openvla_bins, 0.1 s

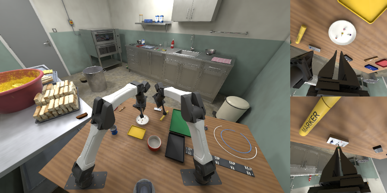R 119 96 873, -15 40 90, -92 27 -27, 6. L -23 116 751, 10 56 82, -99 1 11, 12. Camera 1508, 0 -79 -62

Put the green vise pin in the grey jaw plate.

128 128 128 128 128 128 0 128 128 128 128 128 128 40
